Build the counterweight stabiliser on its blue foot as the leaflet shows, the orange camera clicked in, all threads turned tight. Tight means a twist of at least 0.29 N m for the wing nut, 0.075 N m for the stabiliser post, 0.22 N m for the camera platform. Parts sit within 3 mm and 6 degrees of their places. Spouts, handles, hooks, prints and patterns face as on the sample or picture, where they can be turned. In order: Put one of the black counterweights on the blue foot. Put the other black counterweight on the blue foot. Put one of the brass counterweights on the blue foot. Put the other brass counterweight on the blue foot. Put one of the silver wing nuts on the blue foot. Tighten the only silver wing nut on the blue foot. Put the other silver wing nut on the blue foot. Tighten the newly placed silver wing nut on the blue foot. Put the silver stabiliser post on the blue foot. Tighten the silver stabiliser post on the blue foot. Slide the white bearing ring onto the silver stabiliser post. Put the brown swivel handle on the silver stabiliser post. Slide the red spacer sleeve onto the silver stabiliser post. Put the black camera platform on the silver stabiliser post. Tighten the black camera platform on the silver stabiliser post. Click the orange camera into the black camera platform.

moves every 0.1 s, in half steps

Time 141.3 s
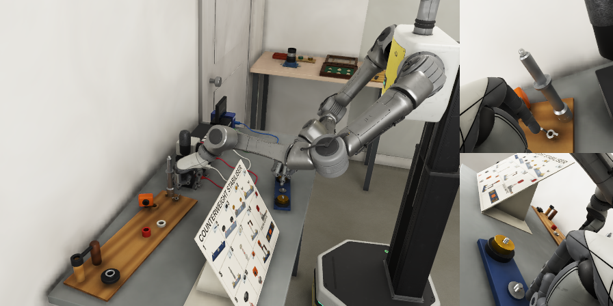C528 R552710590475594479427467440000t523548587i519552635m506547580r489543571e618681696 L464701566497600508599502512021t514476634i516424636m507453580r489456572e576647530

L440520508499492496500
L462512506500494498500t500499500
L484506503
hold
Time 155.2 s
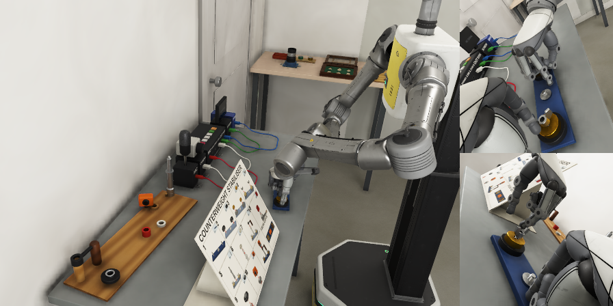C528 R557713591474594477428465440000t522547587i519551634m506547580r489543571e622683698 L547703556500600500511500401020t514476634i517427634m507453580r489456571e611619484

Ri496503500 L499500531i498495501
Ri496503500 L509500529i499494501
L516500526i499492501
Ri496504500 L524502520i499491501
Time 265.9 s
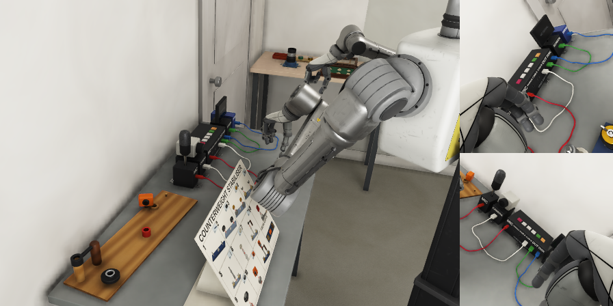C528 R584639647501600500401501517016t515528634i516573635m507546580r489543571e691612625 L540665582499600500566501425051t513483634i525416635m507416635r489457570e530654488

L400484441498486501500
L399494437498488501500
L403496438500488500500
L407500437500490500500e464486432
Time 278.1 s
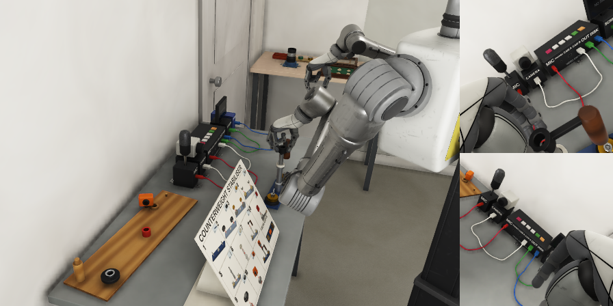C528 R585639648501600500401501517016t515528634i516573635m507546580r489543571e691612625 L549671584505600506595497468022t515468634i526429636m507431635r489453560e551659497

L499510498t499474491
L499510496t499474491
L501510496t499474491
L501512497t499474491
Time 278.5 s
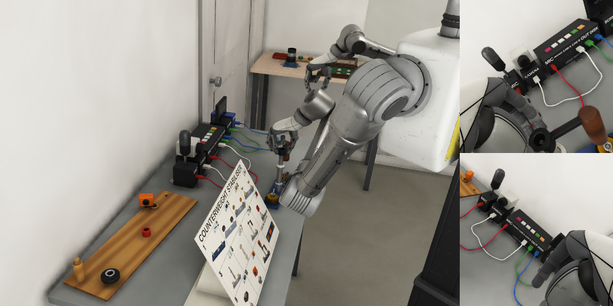C528 R585639648501600500401501517016t515528634i516573635m507546580r489543571e691612625 L549673584505600506595497468022t516468634i526429635m507431635r489453560e551660496

L499498498t499475491
L501494497t499475491
Lt499474491
Lt499474491
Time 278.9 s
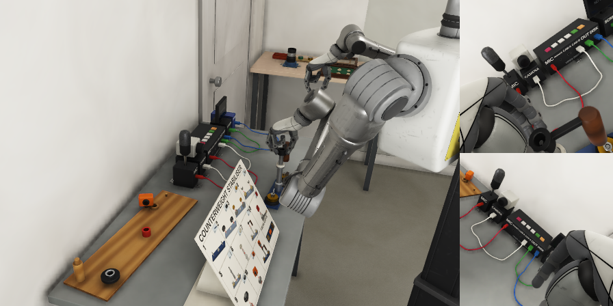C528 R584639648501600500401501517016t515528634i516573635m507546580r489543571e691612625 L549673585505600506595497468022t516468634i526429635m507431635r489453560e552660496

Lt499475491
Lt499475491
Lt499475491
L501488497t499475491
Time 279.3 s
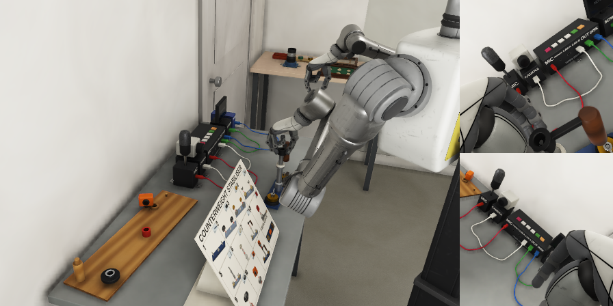C528 R585639648501600500401501517016t515528634i516573635m507546580r489543571e691612625 L549673585505600506595497468022t516468634i526429635m507431635r489453560e552660496

L501474497t499475491
L499470498t499474491
L499476496t499474491
L499486496t499475491i497517494
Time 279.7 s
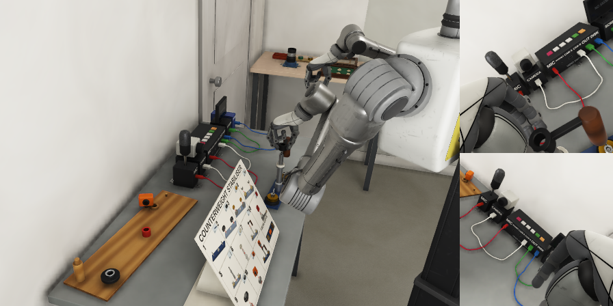C528 R585639648501600500401501517016t515528634i516573635m507546580r489543571e691612625 L549668585505600506595497468022t515468634i526429635m507431635r489453560e552659498

Lt499475491
Lt499475491
Lt499474491
L501498497t498474491
L502498499497500503500t498475491e509498508
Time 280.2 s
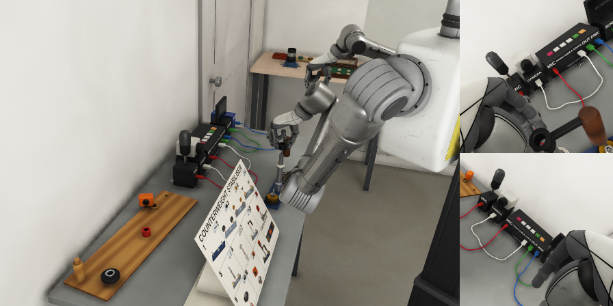C528 R585639648501600500401501517016t515528634i516573635m507546580r489543571e691612625 L549668585505600506595497468022t515468634i525429635m507431635r489453560e552659498

L502498499495500506500t498475491e523500512
L504500499494500506500t498475491e531502513
L504502499492500507500t498475491e529502514
L502502499t498475491
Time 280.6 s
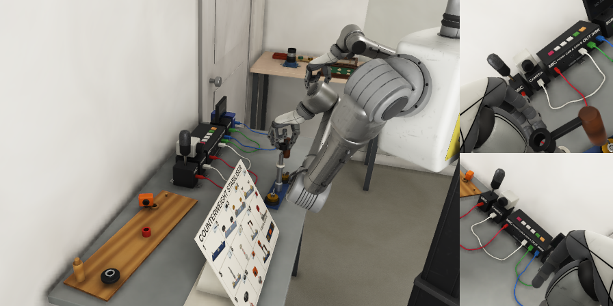C528 R585639648501600500401501517016t515528634i516573635m507546580r489543571e691612625 L549668585501600501595499468022t515468634i525429635m507431635r489453560e557659500

L499506498499500503500t498475491
L499510496t498475491
L499512496t498475491e491500497
L501510496t498475491
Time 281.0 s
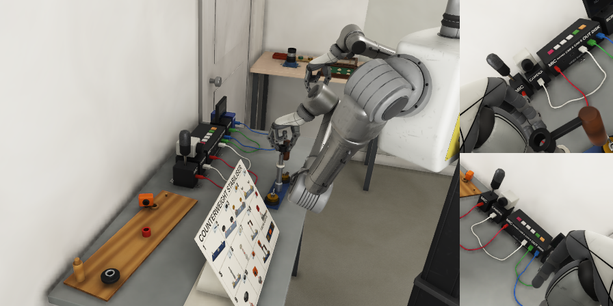C528 R585639648501600500401501517016t515528634i516573635m507546580r489543571e691612625 L549670585500600500595500468022t515468634i525429635m507431635r489453560e557659500

L501510496t498475491
L501510496t498475491
L499510498t498475491
L499510498t498475491
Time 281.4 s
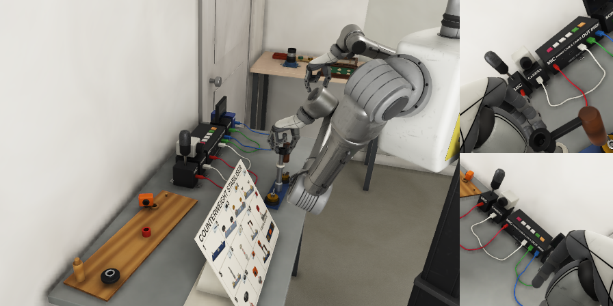C528 R585639648501600500401501517016t515528634i516573635m507546580r489543571e691612625 L549672585500600500595500468022t515468634i525429635m507431635r489453560e557660499

L499510498t498475491
L499498498t498475491
L501496497t498475491m499509497
Lt498475491
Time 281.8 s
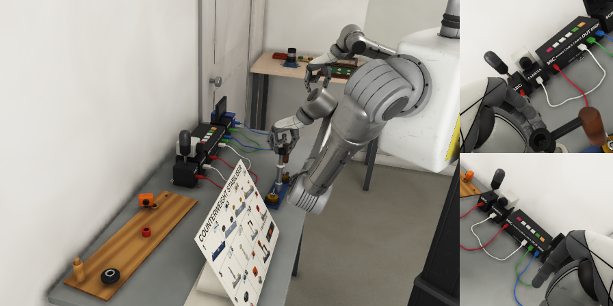C528 R585639648501600500401501517016t515528634i516573635m507546580r489543571e691612625 L549673585500600500595500468022t515468634i525429635m507431635r489453560e557660499

Lt498475491
L501498496t498475491
Lt497475491
L501496496t497475491
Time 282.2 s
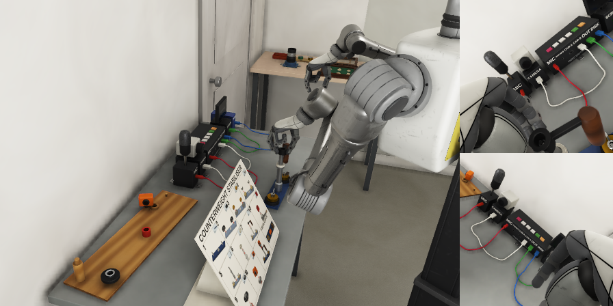C528 R585639648501600500401501517016t515528634i516573635m507546580r489543571e691612625 L549673585500600500595500468022t515468634i525429635m507431635r489453560e557660499

L501486497t497475491
L501472497t497475491
L500470500t497475491
L499478498t497475491e512496513
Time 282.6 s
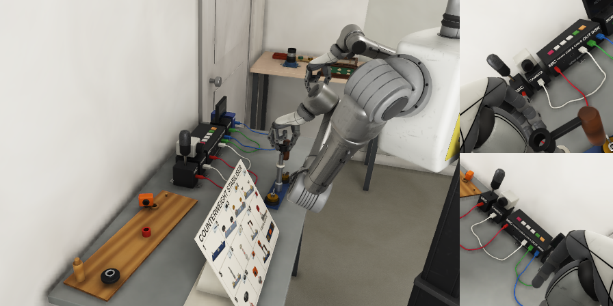C528 R585639648501600500401501517016t515528634i516573635m507546580r489543571e691612625 L549669585500600500595500468022t515468634i525429635m507432635r489453560e557659500

L499488498t497475491e515500508
Lt497475491m500508497
Lt497475491
Lt497475491
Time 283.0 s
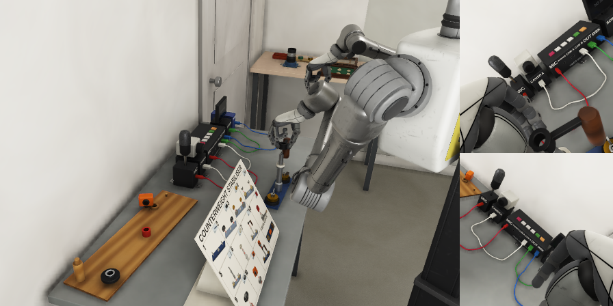C528 R585639648501600500401501517016t515528634i516573635m507546580r489543571e691612625 L549668585500600500595500468022t515468634i525429635m507432635r489453560e559659501

L499498496t496475491
L498498494505502496500t496475491
L498500492510502491500t496475491e484504484
L495500491513502489500t496475491e478504477
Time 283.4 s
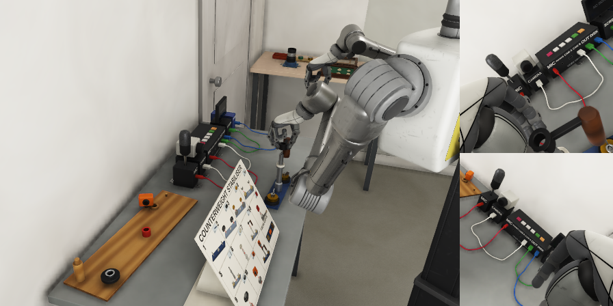C528 R585639648501600500401501517016t515528634i516573635m507546580r489543571e691612625 L549668585504600504594498467022t515468634i525429635m507432635r489453560e558660499

L495500491513502489500t496475491e478504477
L496504493510502493500t496475491e486504483
L499508496t496475491i498518493
L501510497t496475491
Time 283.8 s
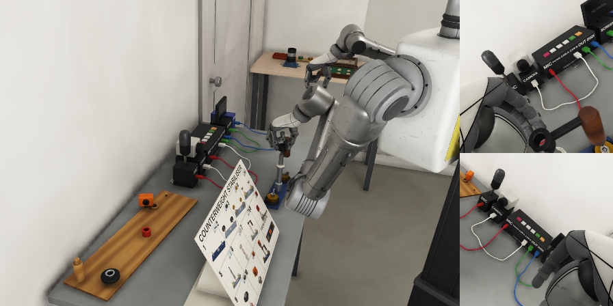C528 R584639648501600500401501517016t515528634i516573635m507546580r489543571e691612625 L549669584508599510594496465022t515469634i525430635m507432635r489453560e555661495

L501510497t496475491
L501510496t496475491i498517494
L499510496t496475491
L499510496t495475491
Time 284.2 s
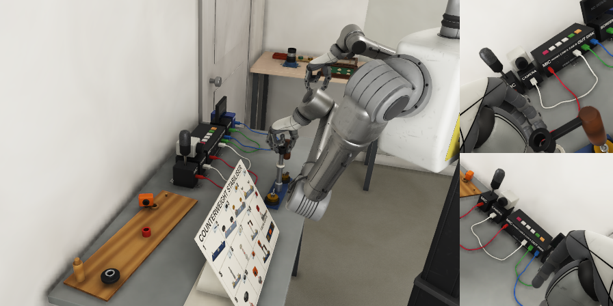C528 R585639648501600500401501517016t515528634i516573635m507546580r489543571e691612625 L549671584508599510594496466022t515469634i526430635m507432635r489453560e555662494

L499510498t495475491
L501510497t495475491
L501510497t495475491
L501512497t495475491
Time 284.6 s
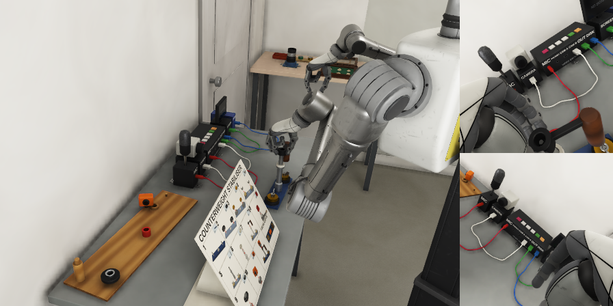C528 R585639648501600500401501517016t515528634i516573635m507546580r489543571e691612625 L548674584508599510594496466022t515469634i526430635m507431635r489453560e556662493

L501496497t495475491
Lt495475491
Lt495475491
Lt495475491
Lt495475491
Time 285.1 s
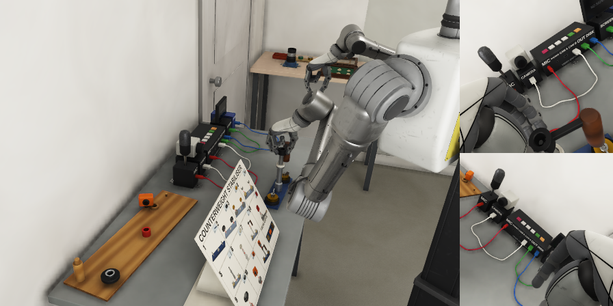C528 R585639648501600500401501517016t515528634i516573635m507546580r489543571e691612625 L549673585508599510594496466022t515469634i526430635m507431635r489453560e556662493

Lt495475491
L499492496t495475491
L499478498t495475491
L499468498t495475491
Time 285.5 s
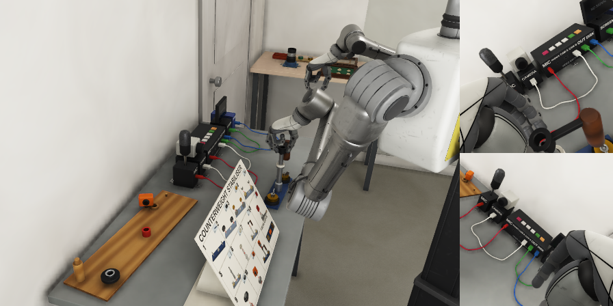C528 R585639648501600500401501517016t515528634i516573635m507546580r489543571e691612625 L549670585508599510594496465022t515469634i526430635m507431635r489453560e556662494

L499472498t495475491
L499482498t495475491
Lt495475491
Lt495475491
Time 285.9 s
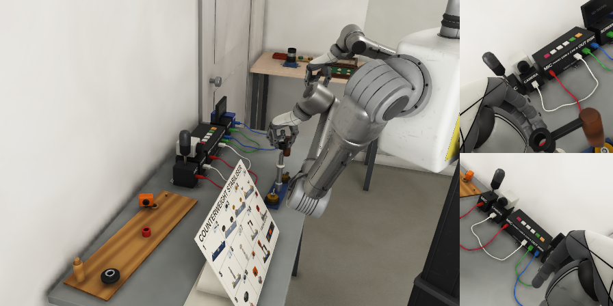C528 R585639648501600500401501517016t515528634i516573635m507546580r489543571e691612625 L549668585508599510594496465022t515469634i526430635m507431635r489453560e556661496

Lt495475491
Lt495475491
L501500496503500501500t495475491
L500506494507500502500t494475491
L498508492511502503500t494475491
L498508492514502504500t494475491
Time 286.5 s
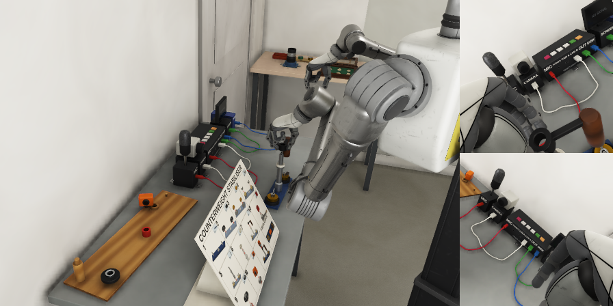C528 R585639648501600500401501517016t515528634i516573635m507546580r489543571e691612625 L549669585507599512594498465022t515469634i526430635m507432635r489453560e556662493

L500510494511502503500t494475491
L501512496t494475491
L499510496t494475491
L499510498t494475491
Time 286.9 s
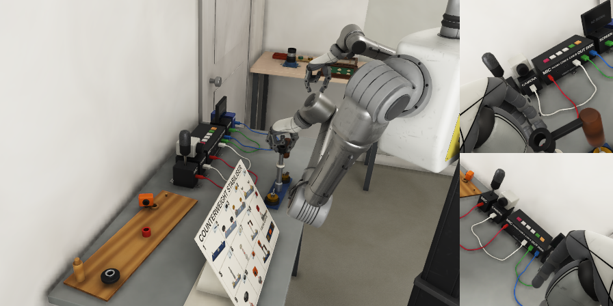C528 R585639648501600500401501517016t515528634i516573635m507546580r489543571e691612625 L548671584506598518593501464022t515469634i526430635m507432635r489453560e555663489

L499510498t494475491
L501510496t494475491
L501510496t494475491e493498498
L501510496t494475491
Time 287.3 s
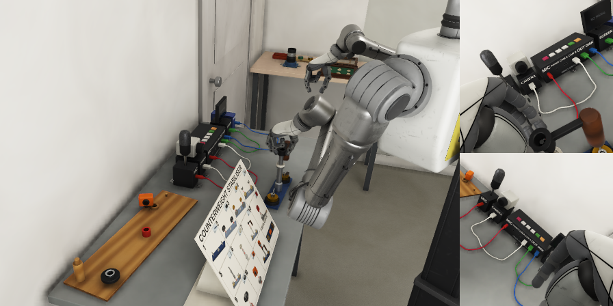C528 R585639648501600500401501517016t515528634i516573635m507546580r489543571e691612625 L548674584506598518593501464022t515469634i526430635m507432635r489453560e555663488

L499510498t494475491
L499510498t494475491
L499510498t494475491
L501510496t494475491
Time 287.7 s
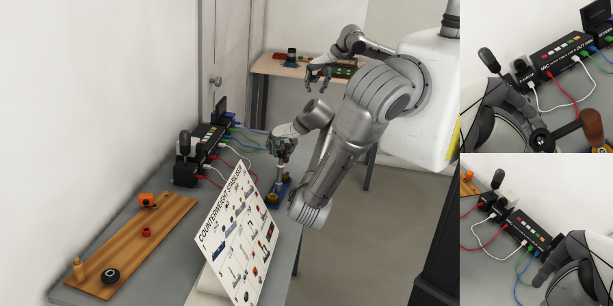C528 R585639648501600500401501517016t515528634i516573635m507546580r489543571e691612625 L548676584506598518593501464022t515469634i526430635m507432635r489453560e555664487

L501510497t494475491
L499510498t494475491
L499510498t494475491
L499510496t494475491
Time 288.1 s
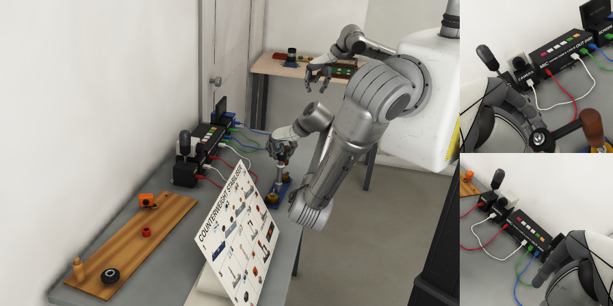C528 R585639648501600500401501517016t515528634i516573635m507546580r489543571e691612625 L548679584506598518593501464022t515469634i526430635m507432635r489453560e555664485

L499510496t494475491i497518493
L499510498t494475491
L501510497t494475491
L501510496t494475491i498517494
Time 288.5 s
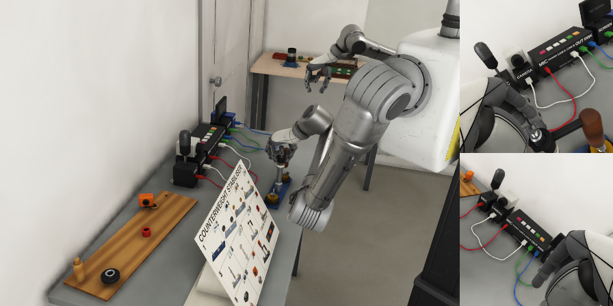C528 R585639648501600500401501517016t515528634i516573635m507546580r489543571e691612625 L548681584506598518593501464022t515469634i525430635m507432635r489453560e556664485

L501510496t494475491
L499510498t494475491
L499508498t493475491
Lt494475491
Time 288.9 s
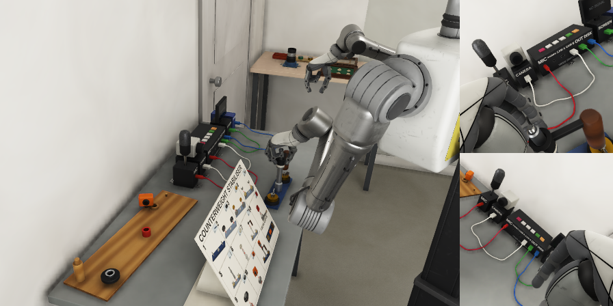C528 R585639648501600500401501517016t515528634i516573635m507546580r489543571e691612625 L548683584506598518593501464022t515469634i527430635m507432635r489453560e556665484

Lt493475492
L499498498t493475492
Lt493475492
Lt494475491
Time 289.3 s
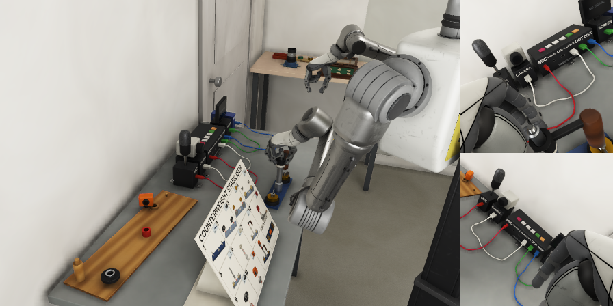C528 R585639648501600500401501517016t515528634i516573635m507546580r489543571e691612625 L548683584506598518593501464022t515469634i527430635m507432635r489453560e556665484

Lt494475491
Lt494475491
Lt494475491i496517494
Lt496486496i498510497m500504499
L501498497500500500500t500499500i500501500m500501500
Lt500501500i501500500m500499500
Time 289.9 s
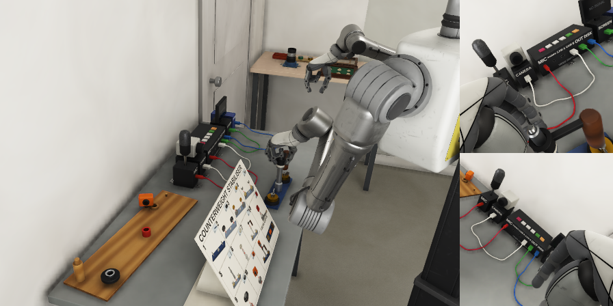C528 R585639648501600500401501517016t515528634i516573635m507546580r489543571e691612625 L548683584506598518593501464023t515470634i526429635m507432635r489453560e556665484

L499496496i500499500
Lt500501500m500499500
L501496497i500499500m500499500
L501490497t499504500i500496500m500495500
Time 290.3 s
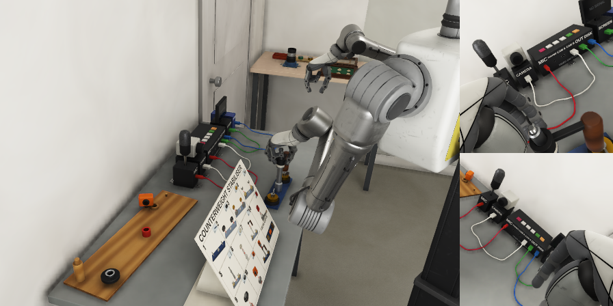C528 R585639648501600500401501517016t515528634i516573635m507546580r489543571e691612625 L548683584506598518593501464026t515471634i527428635m507430635r489453560e556664484

L499480498t499507500i500491500m500489500r500502505
L499460498t499509500i499490500m500487500r500503507
L501432497t499506500i499494500m500492500r500503507
L489426493500504500500m500498500r500501505
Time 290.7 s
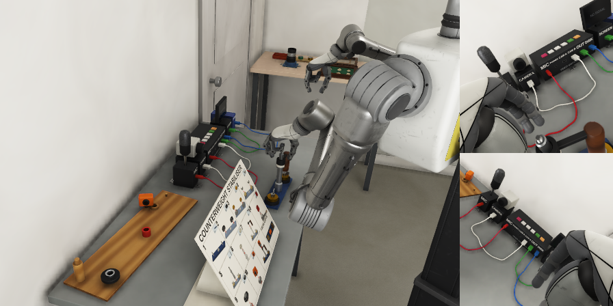C528 R585639648501600500401501517016t515528634i516573635m507546580r489543571e691612625 L548675584506598518593501464046t514480634i526418635m507417635r489456567e556664487

L462444485498512501500r500500504e458488507
L431466473496520501500e433488479
L407472464496528501500e417484461
L396474457496532501500e410480448
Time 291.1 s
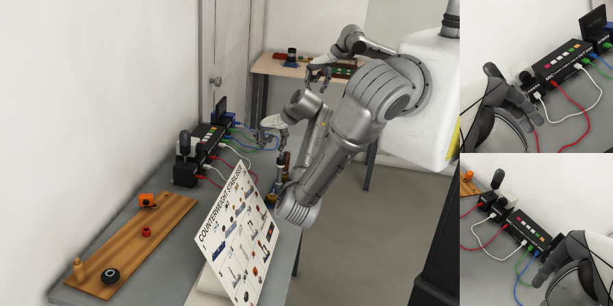C528 R585639648501600500401501517016t515528634i516573635m507546580r489543571e691612625 L539666581507598516589501454047t513481634i526417635m507418635r489456571e544661484

L394476456496534501500e410474440
L395482453497534503500e415470435
L397486453497534503500e418464427
L396494449497534503500e424460423
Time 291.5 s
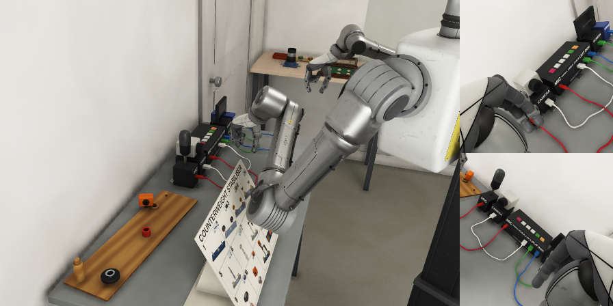C528 R585639648501600500401501517016t515528634i516573635m507546580r489543571e691612625 L514662571509599510573500431047t513481634i526417635m507418635r489456571e526655470

L395498447499534503500e429456420
L397506446499534503500
L399512446499536503500
L400520443499536504500
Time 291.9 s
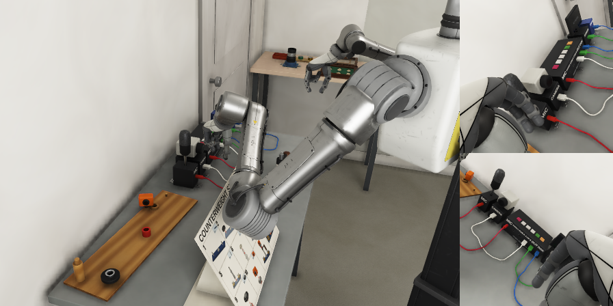C528 R584639648501600500401501517016t515528634i516573635m507546580r489543571e691612625 L492663560509599506553500415047t513481634i526417635m507418635r489456571e513645453

L404526440499534504500
L407530439499534504500
L410536440499536504500
L414544439499536504500
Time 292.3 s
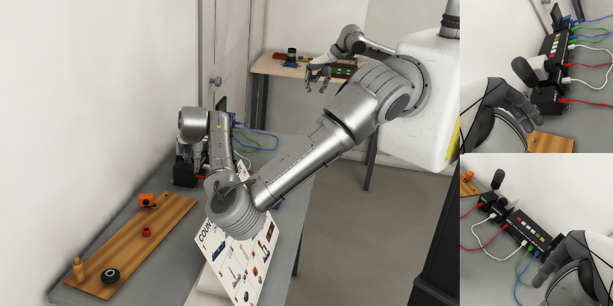C528 R584639647501600500401501517016t515528634i516573635m507546580r489543571e691612625 L472670548507600503529500404047t513481634i526417635m507418635r489456571e504634440

L418550438499534504500
L421554437499534504500
L426558437497536505500e481476506
L430562438500536506500e485488519
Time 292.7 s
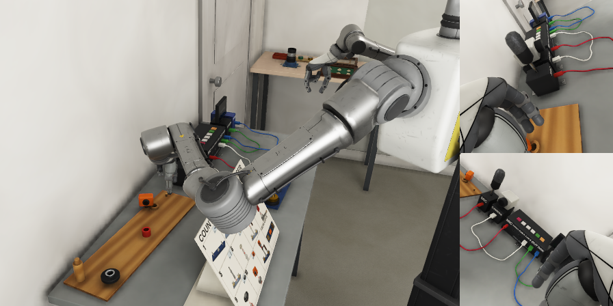C528 R584639647501600501401501517016t515528634i516573635m507546580r489543571e691612625 L457680536505600501507500400047t513481634i526417635m507418635r489456571e499626437

L435568441500536506500
L442570443500536506500
L452566448499534504500
L463554457499528504500
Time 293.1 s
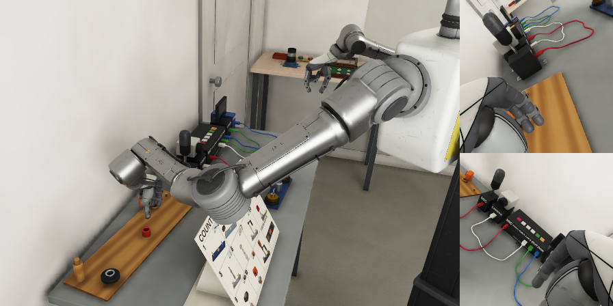C528 R584639647501600501401501517016t515528634i516573635m507546580r489543571e691612625 L442696523502600500479501402047t513481634i526417635m507418635r489456571e497625444

L478540469499520504500
L488522481499512504500
L497508490
hold
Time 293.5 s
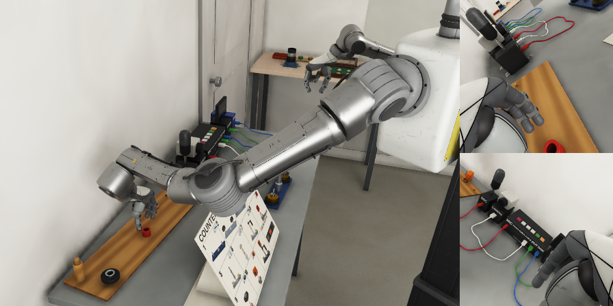C528 R584639647501600501401501517016t515528634i516573635m507546580r489543571e691612625 L439703519500600501469501405047t513481634i526417635m507418635r489456571e496625449

hold
hold
hold
hold
L504496501
